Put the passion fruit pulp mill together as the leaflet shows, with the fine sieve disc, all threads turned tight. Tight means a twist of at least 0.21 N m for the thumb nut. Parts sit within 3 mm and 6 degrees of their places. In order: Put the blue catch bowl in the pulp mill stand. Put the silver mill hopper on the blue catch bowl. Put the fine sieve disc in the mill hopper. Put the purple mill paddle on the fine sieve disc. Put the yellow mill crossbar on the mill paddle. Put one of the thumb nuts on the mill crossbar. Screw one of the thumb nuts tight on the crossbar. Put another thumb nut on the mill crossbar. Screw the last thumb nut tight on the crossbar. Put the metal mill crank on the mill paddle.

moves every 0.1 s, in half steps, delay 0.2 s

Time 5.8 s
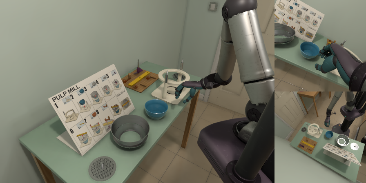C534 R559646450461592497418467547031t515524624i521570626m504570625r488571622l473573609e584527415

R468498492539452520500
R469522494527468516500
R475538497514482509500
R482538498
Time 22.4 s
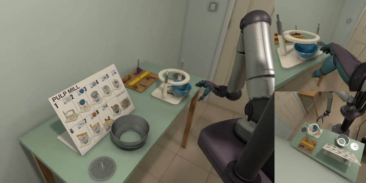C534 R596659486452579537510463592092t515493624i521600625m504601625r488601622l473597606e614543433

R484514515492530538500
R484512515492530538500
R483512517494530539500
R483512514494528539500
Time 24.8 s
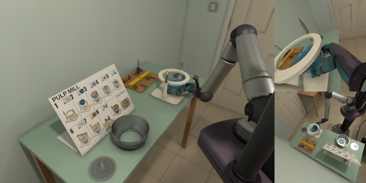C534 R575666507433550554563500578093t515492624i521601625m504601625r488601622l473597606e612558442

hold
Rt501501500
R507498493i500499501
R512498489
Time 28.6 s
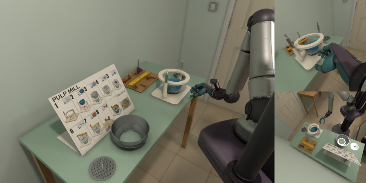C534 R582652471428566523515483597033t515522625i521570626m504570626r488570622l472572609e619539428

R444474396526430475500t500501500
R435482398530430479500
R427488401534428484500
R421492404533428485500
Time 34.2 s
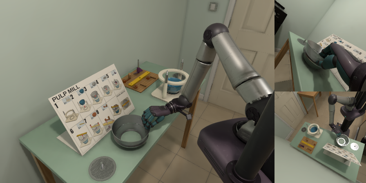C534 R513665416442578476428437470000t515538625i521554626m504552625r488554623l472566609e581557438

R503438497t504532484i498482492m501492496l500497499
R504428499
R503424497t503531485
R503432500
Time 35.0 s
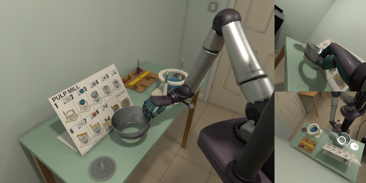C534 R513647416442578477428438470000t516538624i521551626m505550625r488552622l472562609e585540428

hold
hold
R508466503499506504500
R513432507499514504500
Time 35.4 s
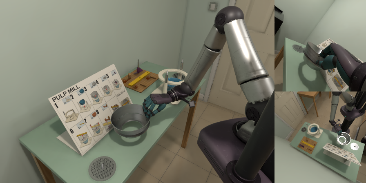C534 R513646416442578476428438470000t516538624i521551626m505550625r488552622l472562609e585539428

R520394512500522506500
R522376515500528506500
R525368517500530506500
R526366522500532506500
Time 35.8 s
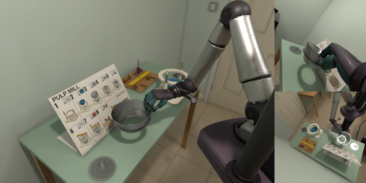C534 R515635417440578481426437476000t516538624i521551626m505550625r488552622l472562609e591528417

R533370529500534506500
R543378539500536506500
R557394553500538506500
R570412569501538504500
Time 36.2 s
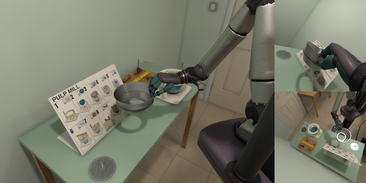C534 R519615421436577492424436489000t516538624i521551626m505550625r488552622l472562609e597516400

R579436582501538504500
R586458589501536504500
R592478595501534504500
R593488596501532504500
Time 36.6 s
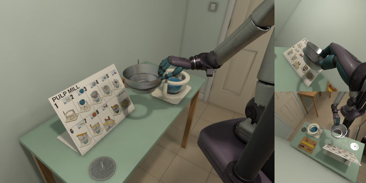C534 R529600432435576506424435505000t516538624i521551626m505550625r488552622l472562609e602510381

R594496598501530504500
R593498596501530504500
R593498596503532503500
R593496596503532503500
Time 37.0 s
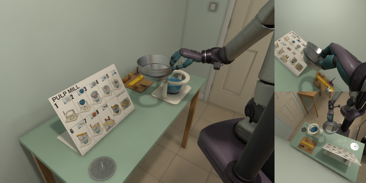C534 R546597452437575520428434521000t516538624i521551626m505550625r488552622l472562609e605510384

R592496595503532503500
R590500596503532503500
R590508596503532503500
R586520592503532503500t502531484i498483492m500495497
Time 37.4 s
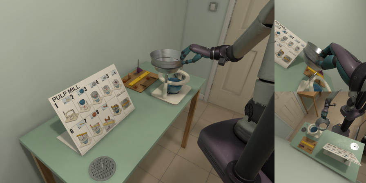C534 R559597467440574530433433532000t516538624i521551626m505550625r488552622l472562609e607511388

R579548582503534503500
R565574568504534504500
R544598557503534503500
R520606550504532501500
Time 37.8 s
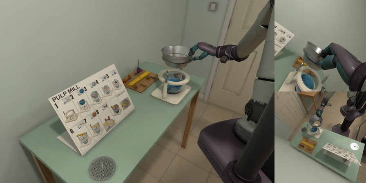C534 R574601483446574541441432544000t516538624i522551626m505550625r488552622l472562609e609515397

R489600546504526501500
R467586540504520501500
R457564533504514501500
R460544525503510500500
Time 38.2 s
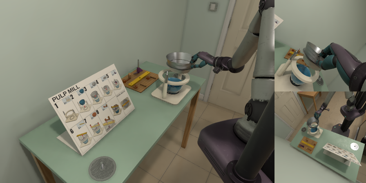C534 R579620495455573552451431554000t516538624i522551625m505550625r488552622l472562609e611525416

R474526514501508501500
R484512507
hold
R497498500503500500500
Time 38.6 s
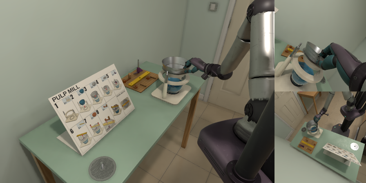C534 R573628499458572555454431556000t516538624i522551625m505550625r488552622l472562609e609530421

hold
hold
R500496497504500501500
Rt501531485i497484493m500496498r500495497l501499500
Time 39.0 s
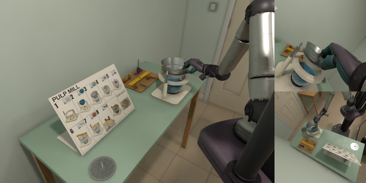C534 R572629500459573555455431557000t516538624i522551625m505550625r488552622l472562609e609530422

hold
hold
hold
hold
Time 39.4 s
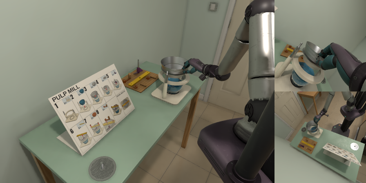C534 R572628500459572556455431556000t516538624i525550625m504550625r487553621l473562609e609530422

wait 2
R504514499497500503500
R508532500494500506500
R508550500
R506552500
R501544499
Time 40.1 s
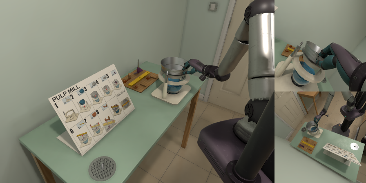C534 R572632500458573554456432558000t516537624i526550625m504549625r487553621l473562609e609533425

R501534499i494484492l501499500
R500522497
R501512496r502494497l499500500
R501506499
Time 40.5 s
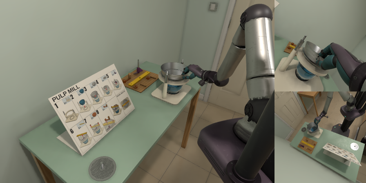C534 R573639500457573553456432558000t516538624i524551625m504550625r487553621l473562609e610538429

Ri501485493
Rr500495498l500499500
hold
hold
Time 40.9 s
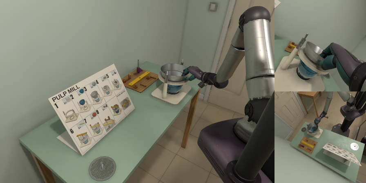C534 R573641500457573554456431558000t513538624i519551625m504550625r488553621l473563609e610539430

R501500499499500499500t502516494i500492497m500498499r501497499l500499500
Rt500499500i499500500m500499500r501500500l500500499
Rt500498500i500502500m500502500r500502500l500502500
Rt500496500i500504500m500504500r500504500l500504500
Rt500493500i500510501m500508500r500503499l500508500
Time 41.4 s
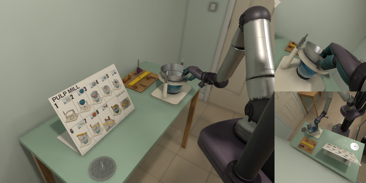C534 R573641500458573553455432558000t513538624i519552625m504551625r488554622l473563609e610539430

Rt501493500i501509500m500509500r500506500l500505500
Rt501498500i501506500l499500500
Ri502501499l499494500
Ri501500500
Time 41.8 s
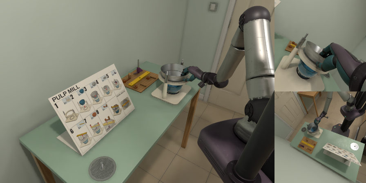C534 R573641500458573553455432558013t514531624i519560626m504558625r488558621l473570609e610539430

Rt501501500
hold
hold
R504478493
R510456487
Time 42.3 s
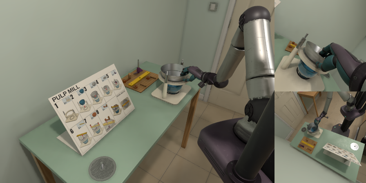C534 R573641500458573553455432558015t515532624i521561625m504562625r488562622l472564609e610539430

R513438482
R514436480
R513444482
R512452486
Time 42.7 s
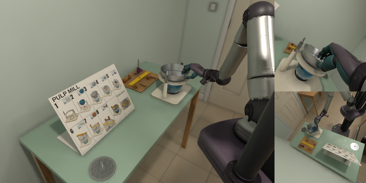C534 R574634498458573553456432558015t515532624i521561625m504562625r488562622l472564609e610535426

R509466489
R504478493
hold
hold
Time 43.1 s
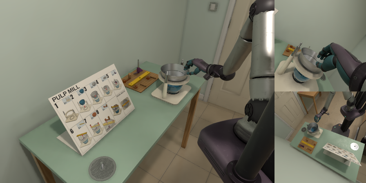C534 R576627496458573553456432558015t515532624i521561625m504562625r488562622l472564609e610528419

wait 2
Rt500496502i501506502m500502501r500499499
Rt499482503i501521503m500514503r500490492l502495498
Rt500468501i502533501m501525503r502480474l506480487
Rt500464498i502533498m502536500r502481459l508475470
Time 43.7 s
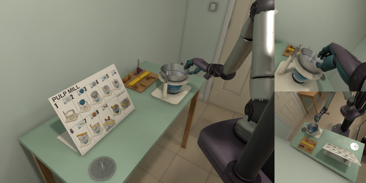C534 R576626496458573553455432558020t515529625i521565627m504563626r488561621l472564609e610527418

Rt501472496i502523496r502491458l505482459
Ri501512497m501520497r500499472l501495468
hold
Rr500500495l500500495
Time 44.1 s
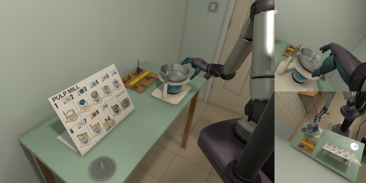C534 R576626496458573553456432558094t515491624i523602626m506599627r490540575l480537572e610527418

Rl500500498
R493500490500498500500t500514502i500490501m500491500l500500497
R474502467497492497500t500517502i500488501m500488500
R449506441494486494500t500515501i500488500m500489500
R428510417492480491500t500510500i500490500m500489500
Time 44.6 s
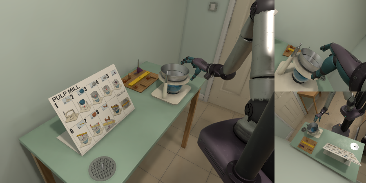C534 R576626495458573553455432558096t515491624i524602625m506604626r490540566l479539561e610527418

R415514404490476490500t500510500i500489500m500488500
R410514398490474490500t500513500i500489500m500488500
R410514395490474490500t500511500i500489500m500488500
R408514394490474490500t500509500i500488500m500488500
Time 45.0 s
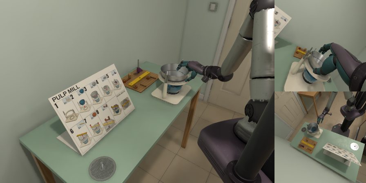C534 R565628484456577546447436556064t515508625i524586626m506588626r490540566l479539560e607524415

R410514395490474490500t500509500i500488500m500487500
R408516397492472491500t500503500i500498500m500495500
R408514397493474493500t500510498i499494499m500494498r500500498l500500499
R410514395494474494500t500503499i500498499m500498499r500500499
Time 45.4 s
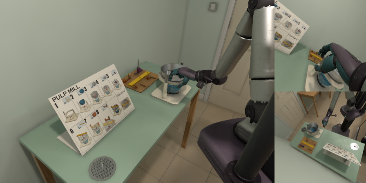C534 R550631466455582534435443551036t515521625i524572626m506573626r490540566l479539560e601521410

R410516392497474494500t501512497i500492498m500493498r500500499l500501499
R411516394500472497500t500499501i501499501m500499501r500500501l501500500
R410516395500472497500t500504499i500499500m500499500
R410516395499474499500t499496501i500501501m500501501
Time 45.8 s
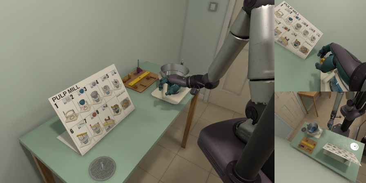C534 R534634448454585525426448542023t516529623i523567625m506567624r490540565l478539559e595520408

R410514395499474499500
R410514395499474499500
R410514395500474497500
R410516395500474497500
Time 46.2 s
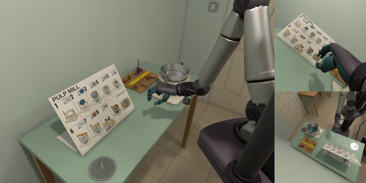C534 R516637428452586516419449528023t515528624i524566625m506566625r490540566l479539559e585522408

R410514395499474496500
R408516394499474490500e435508473
R407512395499474482500
R407512392500474475500
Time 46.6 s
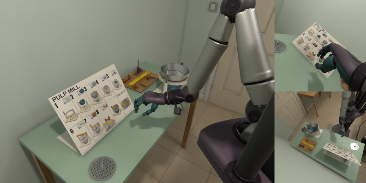C534 R500640410452587508414451516023t515528624i524566625m506566625r490540566l479539559e574525406

R406512394500474472500
R407512395500474472500
R406512394500474472500
R406512394502474470500
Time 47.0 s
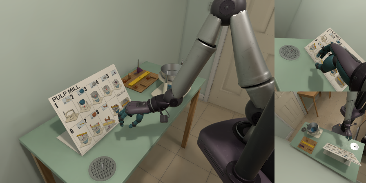C534 R485643392464593502407464502023t515528624i524566625m506566625r490540566l479539559e565525398

R411520399502474470500
R425538414502476473500
R446556438502480479500
R471560464500484486500
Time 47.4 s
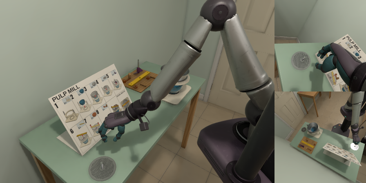C534 R471646376479598499403479489023t515528624i524566625m506566625r490540566l479539559e557528392

R489552486
R499534496500494497500
R501520499
hold
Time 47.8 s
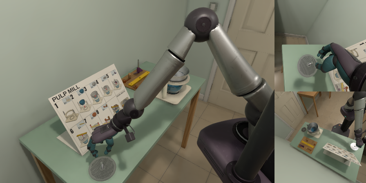C534 R464655368490599498403490479023t515528624i524566625m506566625r490540566l479539559e547536392

hold
hold
hold
hold
R503498500
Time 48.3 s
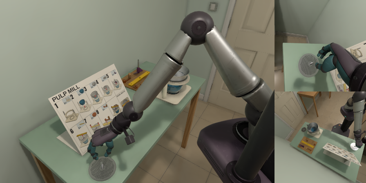C534 R464658368490599498403490477023t515528624i524566625m506566625r490540566l479539559e545538393

hold
hold
R503498500
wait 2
R501520499
R501544499499500501500
R501562499
R501564499
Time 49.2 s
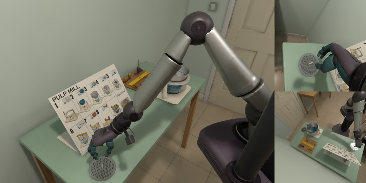C534 R464661368490599498403490477023t515528624i524566625m506566625r490540566l479539559e544540394

R501554499
R503542497
R501526499
R503514500
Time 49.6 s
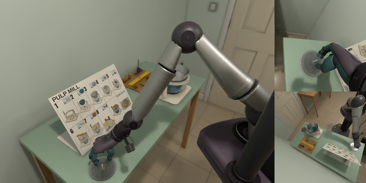C534 R464671368490599497403489477023t515528624i524566625m506566625r490540566l479539559e538547395

R503506500
hold
hold
hold
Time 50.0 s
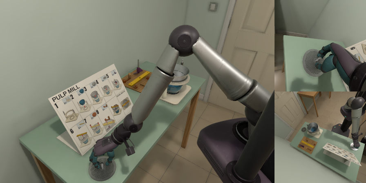C534 R464673368490599497403489477023t515528624i524566625m506566625r490540566l479539559e537548395

Rt500504500i500495500m500495500
hold
Rt500504500i500494500m500495500
Rt500503500i500494500m500495500
Rt500503500i500494500m500495500
Rt500503500i500498499m500495500
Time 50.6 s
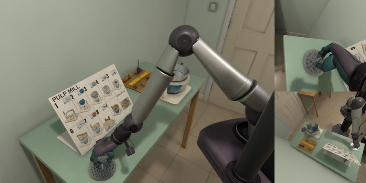C534 R464673368490599497403489477015t515531624i524561626m506561625r490540566l479539559e537548395

Rt500503500m500495500
Rt500503500i500502500m500495500
Rt499500500i500501500m500499499
Rt500505498i499498499m500498498r500500499
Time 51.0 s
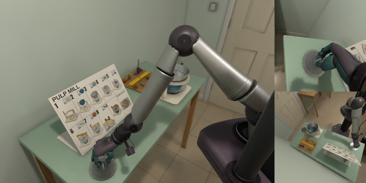C534 R464673368490599497403489477007t515535624i524557625m506555626r490540566l479539559e537548395

Rt501508497i499495498m500497497r500500497l500500497
Rt501506498i499496499m500498499l501500497
R501490499t500507498m500497499r500500497
R501478499t500508498i499495499m500497499r500500497l501501497
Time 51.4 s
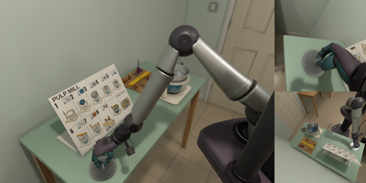C534 R464673368490599497403489477004t515536623i523557625m506554624r490540564l479539558e537548395

R501458499t501509497m500496498
R501440499t501509497i499494498r500500497l500500498
R503432500t501510497i499493498m500495498r500500497l500500498
R504436499t501512496i499492497l500500498
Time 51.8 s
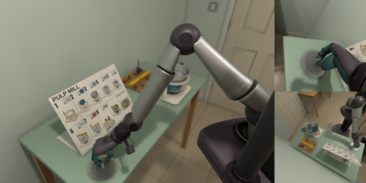C534 R464670368490599497403489477003t515537624i523557625m506553624r490540561l479540555e539546395

R503450497t501513495m499494497r500501498
R501466499t502515495i498492497l500501499
R501482499m499494497l500501499
Ri498490496m500497499r499501499
